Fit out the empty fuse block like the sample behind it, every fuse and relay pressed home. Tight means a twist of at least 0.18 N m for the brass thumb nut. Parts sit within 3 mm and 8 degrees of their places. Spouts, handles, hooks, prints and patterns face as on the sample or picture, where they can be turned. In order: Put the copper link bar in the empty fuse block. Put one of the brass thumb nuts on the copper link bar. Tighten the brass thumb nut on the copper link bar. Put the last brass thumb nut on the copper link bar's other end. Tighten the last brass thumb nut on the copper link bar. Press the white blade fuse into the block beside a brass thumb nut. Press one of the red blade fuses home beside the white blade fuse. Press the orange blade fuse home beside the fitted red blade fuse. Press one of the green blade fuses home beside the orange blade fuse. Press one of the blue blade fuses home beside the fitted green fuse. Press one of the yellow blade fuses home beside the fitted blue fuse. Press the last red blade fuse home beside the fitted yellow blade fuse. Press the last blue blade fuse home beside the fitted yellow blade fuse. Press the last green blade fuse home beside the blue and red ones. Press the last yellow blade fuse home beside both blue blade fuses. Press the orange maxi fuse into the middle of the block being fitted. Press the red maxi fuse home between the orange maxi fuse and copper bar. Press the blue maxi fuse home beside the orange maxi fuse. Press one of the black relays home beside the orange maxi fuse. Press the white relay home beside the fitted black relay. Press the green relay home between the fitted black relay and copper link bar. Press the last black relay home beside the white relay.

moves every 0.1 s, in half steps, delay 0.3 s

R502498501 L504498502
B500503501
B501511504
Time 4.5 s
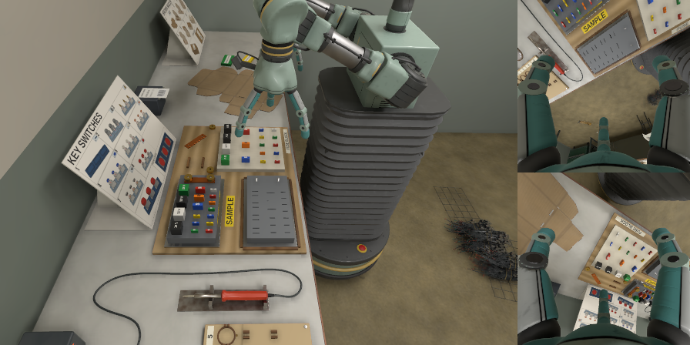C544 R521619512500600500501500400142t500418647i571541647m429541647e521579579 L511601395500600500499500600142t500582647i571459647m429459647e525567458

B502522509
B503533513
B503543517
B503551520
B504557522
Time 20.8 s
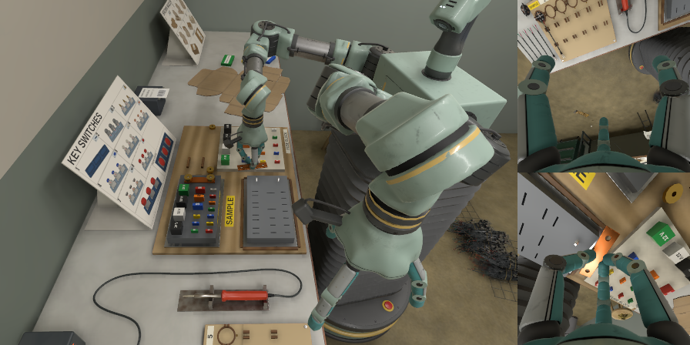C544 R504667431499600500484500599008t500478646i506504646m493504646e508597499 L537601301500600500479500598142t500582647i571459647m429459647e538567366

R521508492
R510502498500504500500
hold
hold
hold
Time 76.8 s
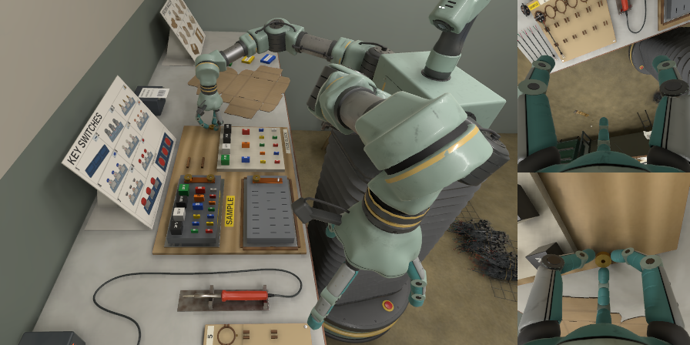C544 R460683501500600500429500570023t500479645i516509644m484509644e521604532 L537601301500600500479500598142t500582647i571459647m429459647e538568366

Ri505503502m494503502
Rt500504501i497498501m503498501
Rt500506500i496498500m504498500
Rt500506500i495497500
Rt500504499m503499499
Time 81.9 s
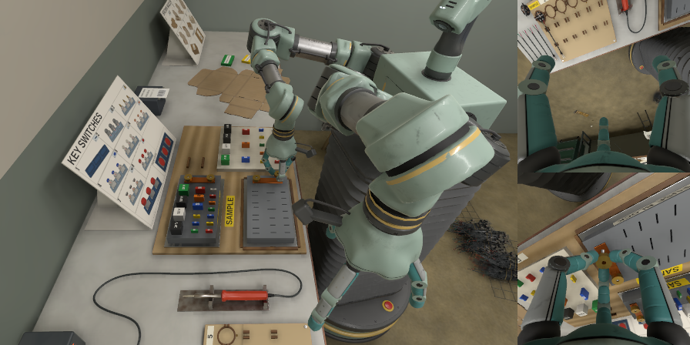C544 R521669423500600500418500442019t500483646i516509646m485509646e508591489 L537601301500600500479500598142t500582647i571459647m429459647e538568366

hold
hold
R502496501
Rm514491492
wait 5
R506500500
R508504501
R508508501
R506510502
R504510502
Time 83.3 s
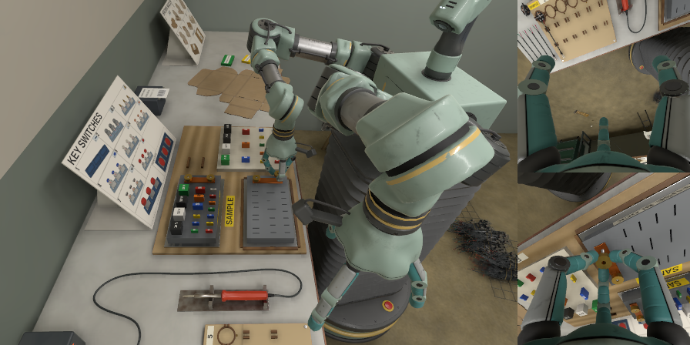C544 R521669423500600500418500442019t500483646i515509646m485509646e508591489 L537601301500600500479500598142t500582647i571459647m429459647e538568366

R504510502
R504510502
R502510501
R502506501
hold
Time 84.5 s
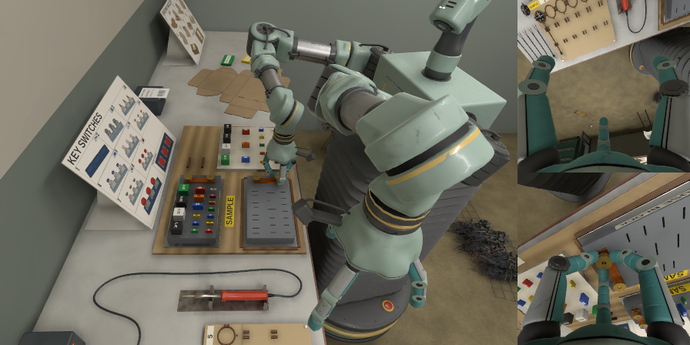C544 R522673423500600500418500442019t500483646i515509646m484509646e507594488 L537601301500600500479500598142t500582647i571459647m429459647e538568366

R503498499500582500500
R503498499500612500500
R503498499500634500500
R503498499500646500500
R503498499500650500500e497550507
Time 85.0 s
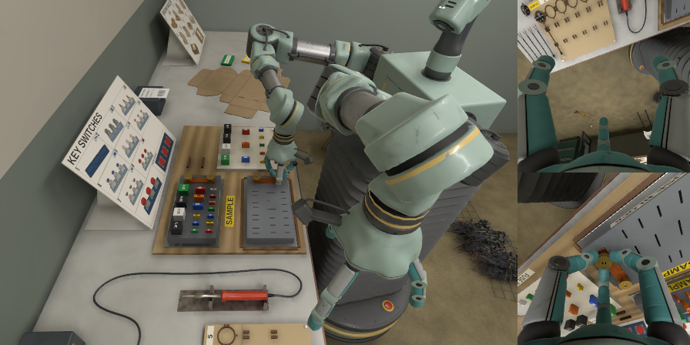C544 R522673423500600500404500471019t500483646i515509646m485509646e507596489 L537601301500600500479500598142t500582647i571459647m429459647e538568366

R503498499500652500500
R503498499500652500500
R500498500499652502500
R500498500499652502500
R500498500499652502500
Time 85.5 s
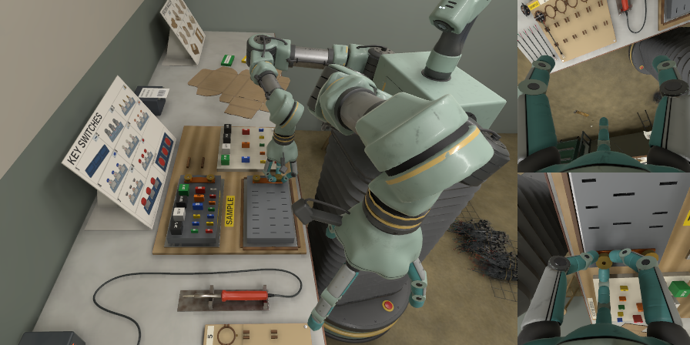C544 R522673423500600500428500569019t500483646i516509646m485510646e506606490 L537601301500600500479500598142t500582647i571459647m429459647e538568366

R500498500498652499500e504556506
R499498502498652499500i484492492m514489492
R501498503500652500500
R501498503500650500500
R502498501500650500500e509556495
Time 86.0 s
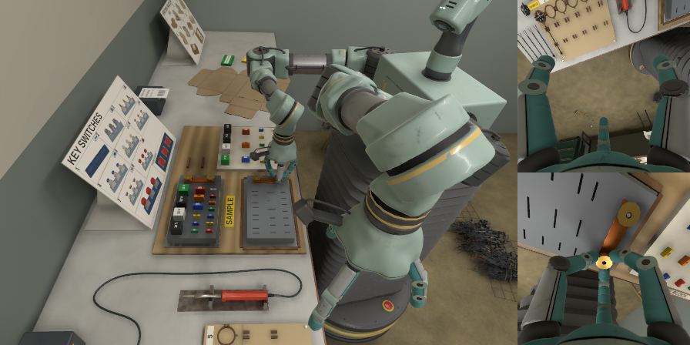C544 R522673423500600500530500595019t500483646i516509646m485510646e507616491 L537601301500600500479500598142t500582647i571459647m429459647e538567366

R502498501500650500500
R504498502500650500500
R503498503500648500500
R504498502500644500500
R504498502500640500500i486491492m516491491
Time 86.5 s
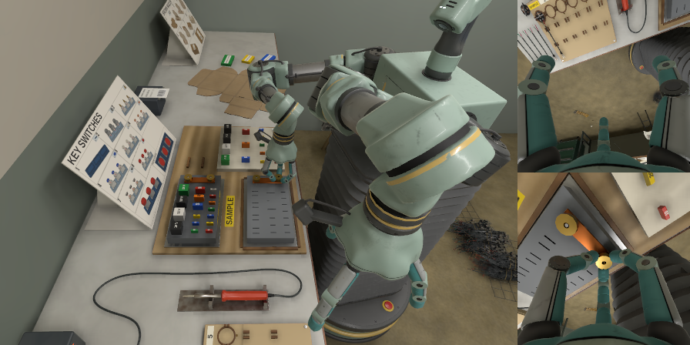C544 R522673423500600500599500515019t500483646i515509646m484509646e509627490 L537601301500600500479500598142t500582647i571459647m429459647e538568366

R504498502500638500500e505520493
R504498502500626500500
R504498502500586500500t500510495i487493493m514492493e500502500
R504498502500544500500t500509496i488494494m512493494
Ri489494495m511493494
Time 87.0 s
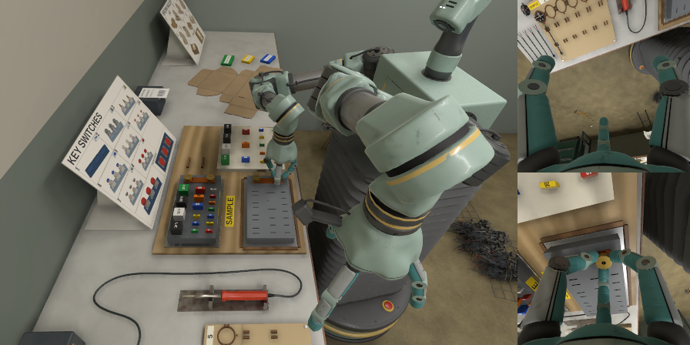C544 R522673423500600500555500416019t500483646i515509646m485509646e510634489 L537601301500600500479500598142t500582647i571459647m429459647e538568366

Rt500510495i488493494m513492493
Rt500511495i486492493m515491492
hold
R503498503500492500500t500506498i493496497m507496497
R501498503500476500500t500499500i501500500m499500500e495482507
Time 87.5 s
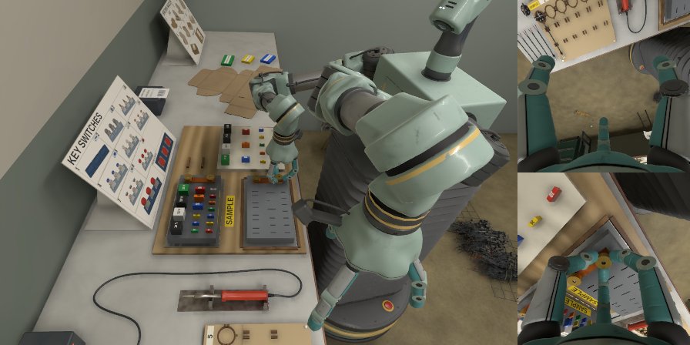C544 R522673423500600500538500407019t500482646i515509646m484509646e510634489 L537601301500600500479500598142t500582647i571459647m429459647e538568366

R502498501500446500500t500498500i502501500m499501500e489456511
R502498501500414500500t500497500i503501500m498502500
R502498501500386500500t500496500i503501500m498502500
R502498501500366500500
R502498501500356500500i502501500
R502498501500352500500t500499500m499501500
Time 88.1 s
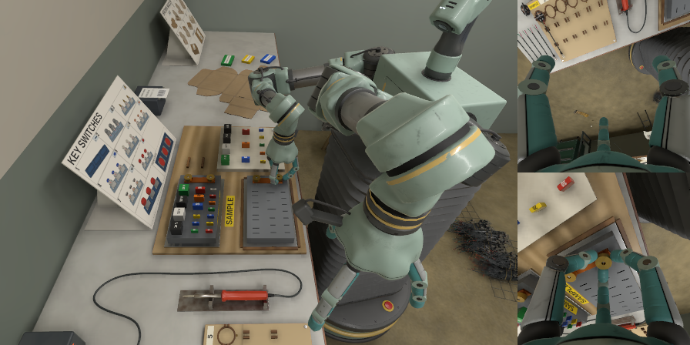C544 R522673423500600500574500432026t500479646i518510646m481510646e508626490 L537601301500600500479500598142t500582647i571459647m429459647e538567366

R502498501500350500500i501501500
R502498501500350500500t500499500i501501500m499501500
R502498501500350500500
R502498501500350500500
R502496501500350500500
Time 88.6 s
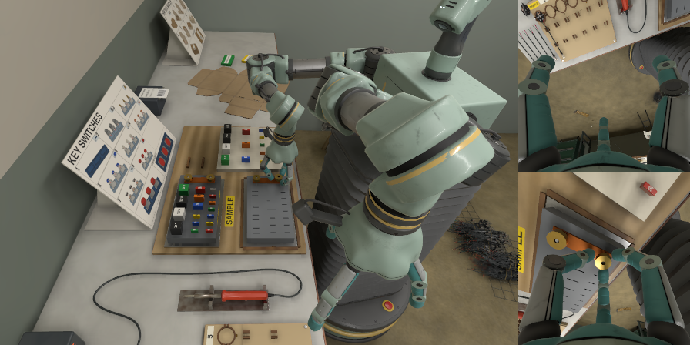C544 R522674423500600500597500523030t500477646i520512646m480511646e507614491 L537601301500600500479500598142t500582647i571459647m429459647e538568366

R502496501500350500500
R502496501500350500500
R502498501500350500500
R502498501500350500500
R502498501500350500500
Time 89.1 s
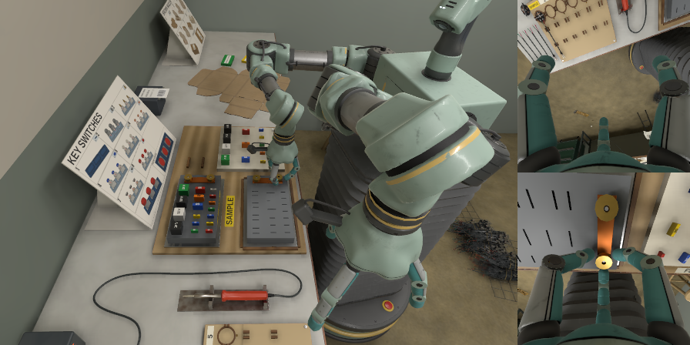C544 R522673423500600500512500599032t500476647i520512646m479512646e506604490 L537601301500600500479500598142t500582647i571459647m429459647e538568366

R502498501500350500500
R502498501500350500500
R502498501500350500500
R502498501500348500500
R502498501500348500500
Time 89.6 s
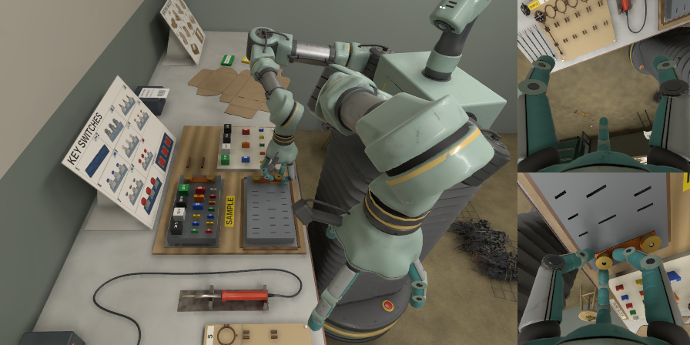C544 R522674423500600500417500555032t500476647i520512646m479512646e507595488 L537601301500600500479500598142t500582647i571459647m429459647e538568366

R502498501500350500500
R502498501500380500500
R501496503500428500500
hold
hold
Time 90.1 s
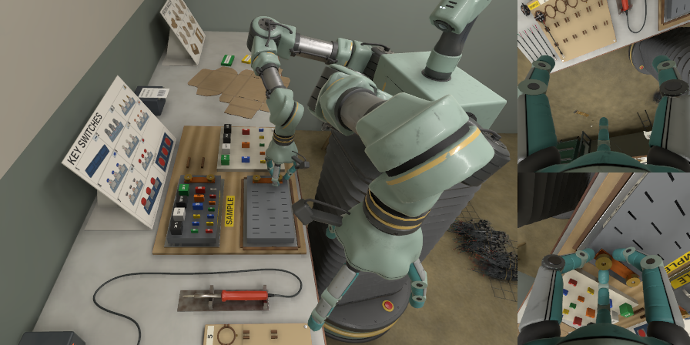C544 R522674423500600500412500453032t500476647i520512646m479512646e508587486 L537601301500600500479500598142t500582647i571459647m429459647e538568366

R502498501
hold
R502498501499504502500t500505500i496498500m504498500
R501498503499516502500
R499498502500536500500t500505500i496498500m504498500
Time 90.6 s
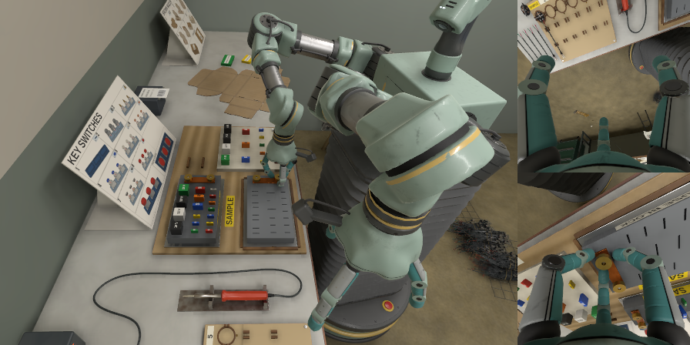C544 R522674423500600500419500441032t500476647i520512646m479512646e508586486 L537601301500600500479500598142t500582647i571459647m429459647e538568366

R501498503500570500500t500505500i496497500m504498500
R501498503500602500500t500500499i496497500m504497500
R502498501500626500500t500503499i497498499m503498499e493538510
R502498501500640500500t500508496i490496495m508494495
R502498501500648500500t500513494i485493491m514491491
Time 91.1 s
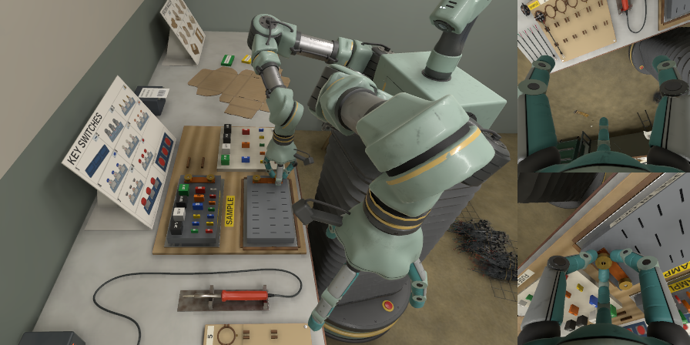C544 R522674423500600500404500473022t500481647i517509647m484510647e508588487 L537601301500600500479500598142t500582647i571459647m429459647e538568366

R501498503500650500500t500513494i484493491m515490491
R502498501499650502500
R502496501499650502500
R502496501499652502500
R502496501498652499500
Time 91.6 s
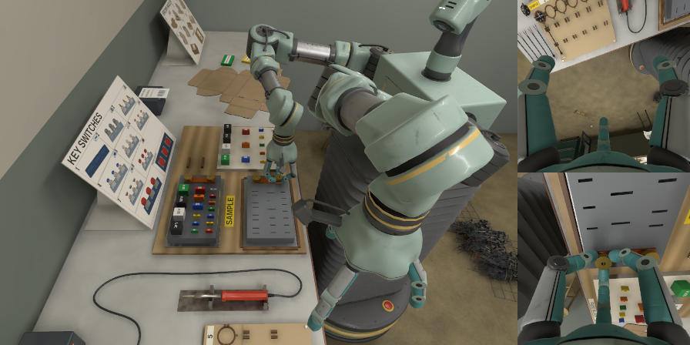C544 R522674423500600500430500571019t500482646i515508646m485509646e507597489 L537601301500600500479500598142t500582647i571459647m429459647e538568366

R502496501498652499500
R502496501498650499500
R502496501500650500500
R502496501500650500500
R502496501500650500500e503554503
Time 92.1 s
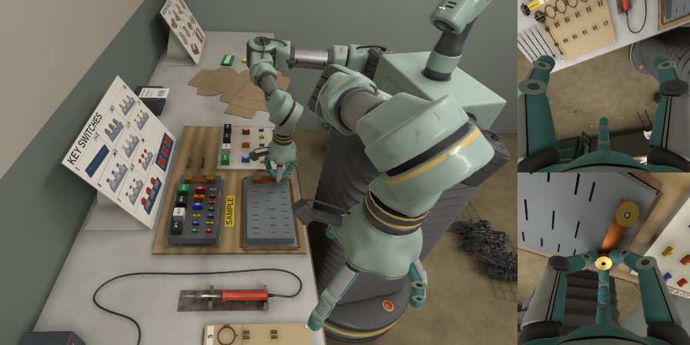C544 R522674423500600500543500590019t500482646i515509646m485509646e506606491 L537601301500600500479500598142t500582647i571459647m429459647e538568366

R502496501500650500500
R502496501500650500500
R502496501500652500500
R502496501500652500500
R502496501500650500500
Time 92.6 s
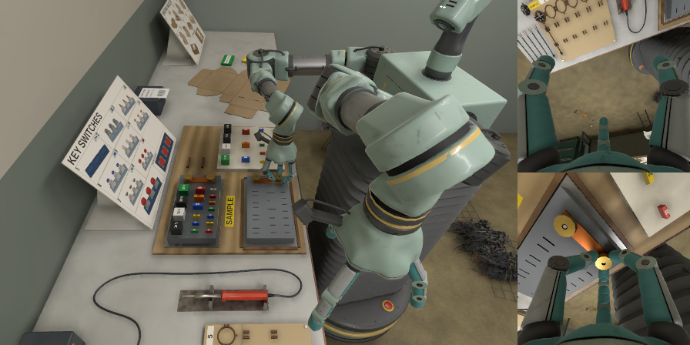C544 R522674423500600500600500502019t500483646i515509646m485509646e507617491 L537601301500600500479500598142t500582647i571459647m429459647e538567366

R502496501500650500500
R502496501500640500500
R502496501500598500500
Rt500509496i487494493m512491493
Rt500507497i489496495m510492495
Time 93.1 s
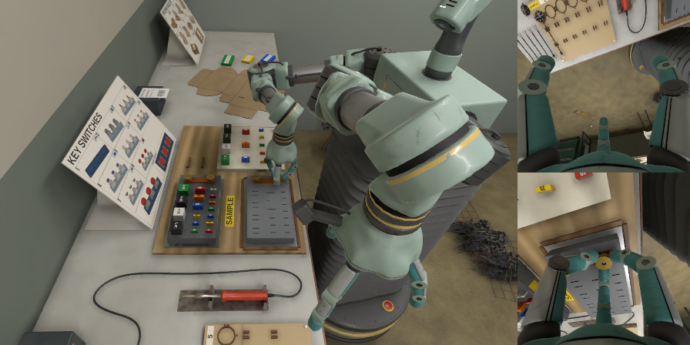C544 R522674423500600500557500418019t500483646i515509646m485509646e509627491 L537601301500600500479500598142t500582647i571459647m429459647e538567366

hold
Rt500508497
Rm510493494
R500496500500490500500t500504499i495498498m505497498
R500496500500476500500t500500499i501500500m500501500e495482502
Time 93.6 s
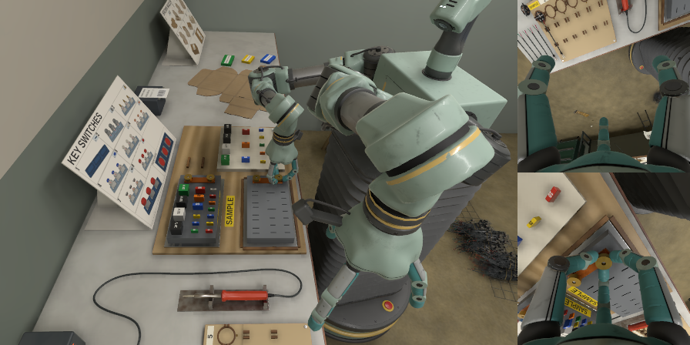C544 R522674423500600500538500407020t500482646i515509646m484509647e509629490 L537601301500600500479500598142t500582647i571459647m429459647e538567366

R502496501500448500500t500498500i501501500m499501500
R502498501500414500500t500497500i502501500m497502500
R502498501500384500500t500496500i503501500m497502500
R501498503500366500500
R501498503500356500500m498501500
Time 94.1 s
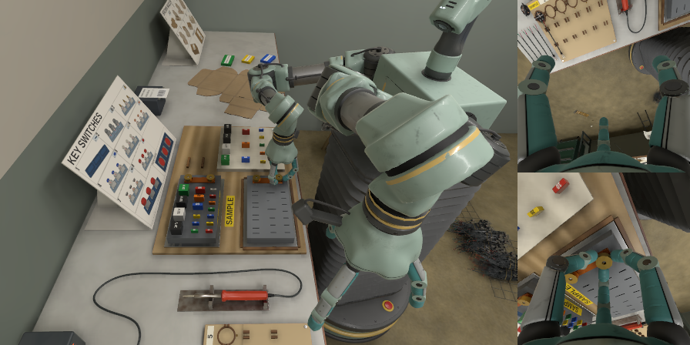C544 R522674423500600500560500420024t500480647i517511647m483510647e508625491 L537601301500600500479500598142t500582647i571459647m429459647e538568366

R501498503500352500500
R504496502500350500500
R504496502500350500500i501500500
R502496501499350502500t500499500
R502498501499350502500
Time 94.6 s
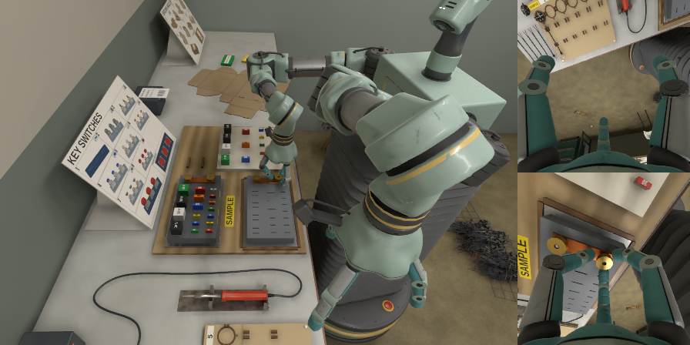C544 R521674423500600500597500523030t500477646i520512647m480512647e507614491 L537601301500600500479500598142t500582647i571459647m429459647e538568366

R502498501500350500500
R502498501500350500500
R502498501500352500500
R502498501500354500500e501468492
R502496501500354500500
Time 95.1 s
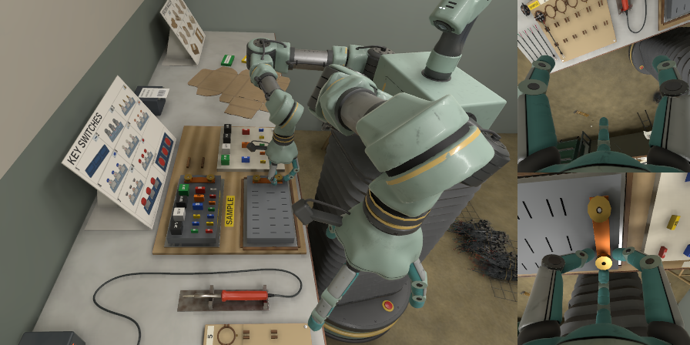C544 R522674423500600500523500597031t500476646i520512647m480512647e506604490 L537601301500600500479500598142t500582647i571459647m429459647e538568366

R502496501500352500500e502474496
R501498503500350500500
R502498501500350500500
R502496501500350500500
R504498502500350500500
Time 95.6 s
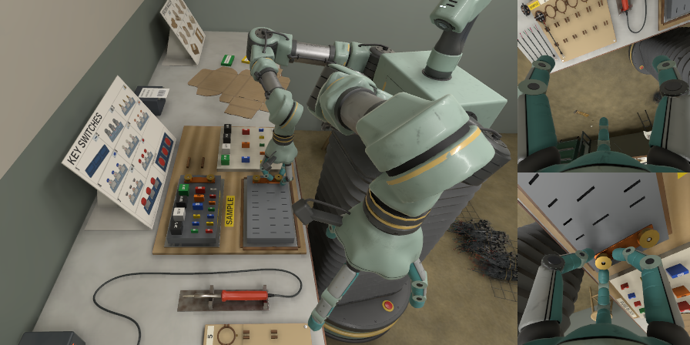C544 R522674423500600500424500565031t500476646i521512647m480512647e507596489 L537602301500600500479500598142t500582647i571459647m429459647e538568366

R502498501499350502500
R502498501499350502500
R502498501500376500500
R501498503502422501500
hold
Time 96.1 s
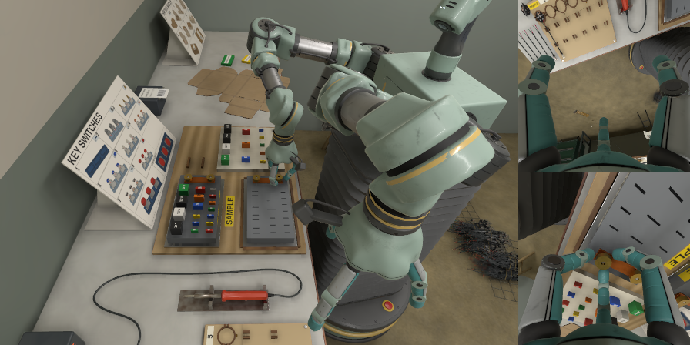C544 R522674423500600499404500472031t500476646i521512647m480512647e508589487 L537601301500600500479500598142t500582647i571459647m429459647e538568366

hold
hold
hold
R502496501500516500500t500504500i496498500m504498500
R502496501500534500500i495498500m505497500
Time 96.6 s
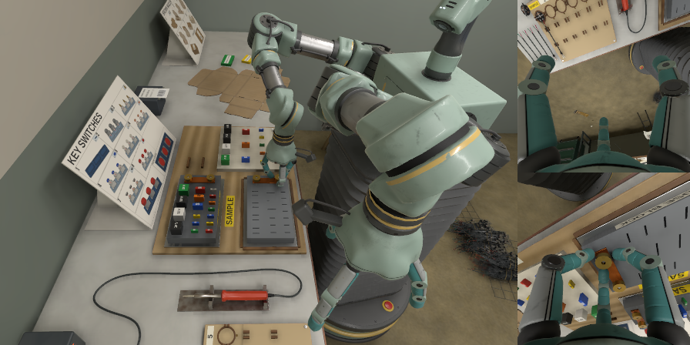C544 R521674423500600500419500441031t500476646i521512647m480512647e508586486 L537601301500600500479500598142t500582647i571459647m429459647e538568366

R502498501498568499500t500505500i495498500
R503498503498598499500t500505500i495497500m505497500
R503498503498624499500t500501500i498499499m502499499
R502498501500640500500t500505498i492496496m507495496
R502500501500648500500t500510495i486493492m513491492
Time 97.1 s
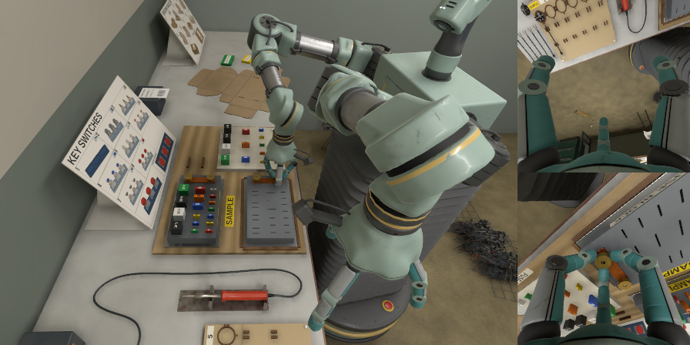C544 R521674423500600500404500471023t500480647i517509647m484510647e508588487 L537601301500600500479500598142t500582647i571459647m429459647e538568366

R502498501500650500500t500513493i483491490m516490490
R502496501500650500500t500512494
R502496501500650500500m515491491
R502496501499650502500
R502496501499650502500
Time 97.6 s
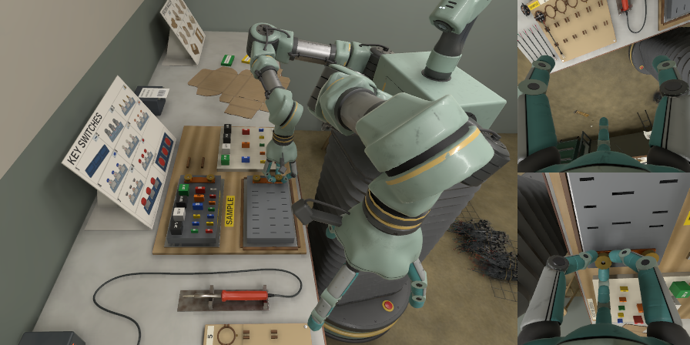C544 R522674423500600500436500577019t500481646i515509646m485509646e507596489 L537601301500600500479500598142t500582647i571459647m429459647e538568366

R502496501499652502500
R500496500500652500500
R500496500500652500500e500552506 Le499502497
R500496500500650500500
R500496500499650502500
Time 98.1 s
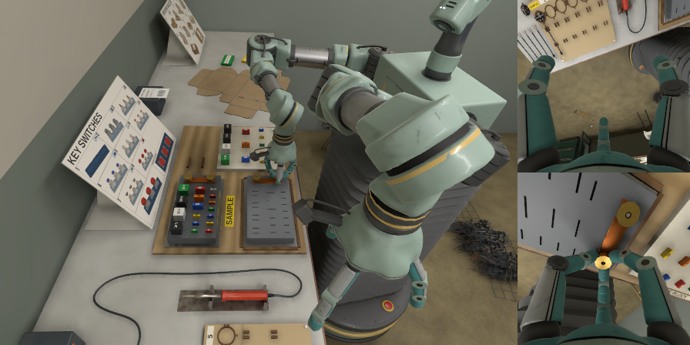C544 R522674423500600500530500595019t500482646i515509646m485509646e506604490 L537601301500600500479500598142t500582647i571459647m429459647e538568366

R500496500499650502500
R500496500499652502500
R500496500498652499500
R499496502498650499500
R499496502500650500500
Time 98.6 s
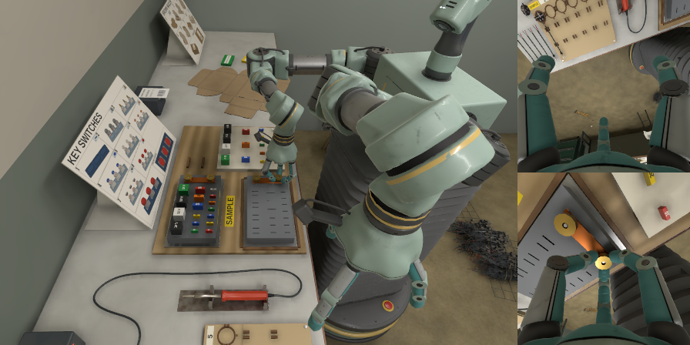C544 R522674423500600500600500504019t500482646i515509646m485509646e507615491 L537601301500600500479500598142t500582647i571459647m429459647e538568366

R501496503500650500500
R502496501500644500500
R501496503500602500500
R501496503500554500500
Rt500510495i484492491m515489491
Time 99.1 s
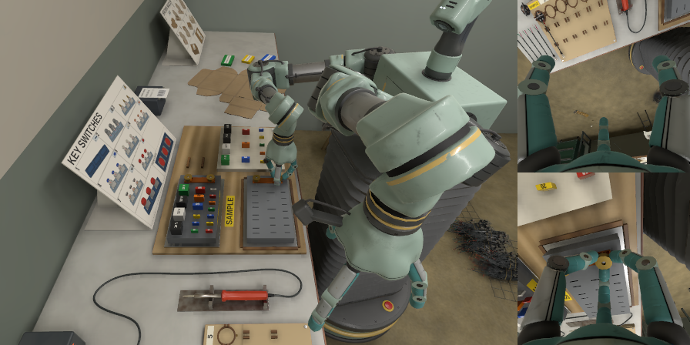C544 R522674423500600500558500419019t500482646i515509646m485510646e508626491 L537601301500600500479500598142t500582647i571459647m429459647e538568366

hold
hold
hold
R501496503502484501500t500505498i492496496m508495496
R501496503501464503500t500500501i500499500m501500500
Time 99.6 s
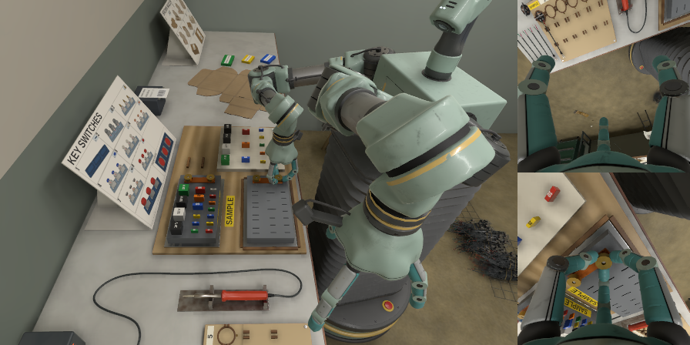C544 R522674423500600500537500407019t500482646i515510646m485509646e509628491 L537601301500600500479500598142t500582647i571459647m429459647e538568366

R501496503499430502500t500498500i501500500m499501500e497480503
R501496503500400500500t500497500i502500500m498501500
R501496503500374500500t500497499i502501499m498502499
R502496501502360501500
R502498501500354500500i501500500m499501500
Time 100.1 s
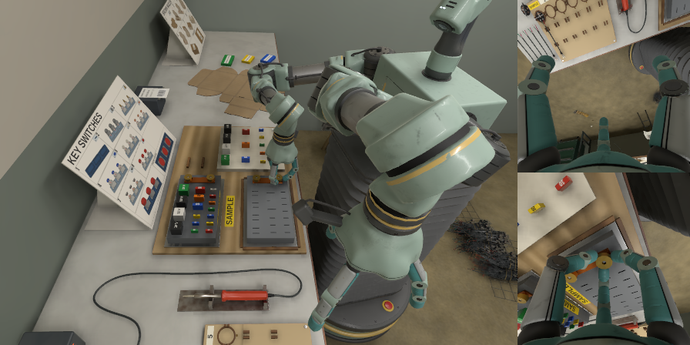C544 R521674423500600500566500424024t500480646i517511647m483510647e508625491 L537601301500600500479500598142t500582647i571459647m429459647e538568366

R502498501500350500500i501500500
R502498501500350500500i501500500m499501500
R504498502500350500500i502500500m498501500
R504498502500350500500t500499501
R504498502500350500500
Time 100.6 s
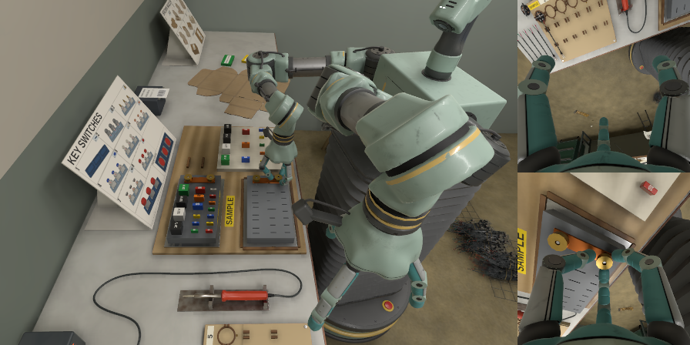C544 R521674423500600500595500531028t500478645i519512646m481512646e507614491 L537601301500600500479500598142t500582647i571459647m429459647e538568366

R502496501500350500500t500499501e500460496
R502496501500350500500t500499500
R502496501500350500500t500499500
R502498501500350500500
R502498501499350502500
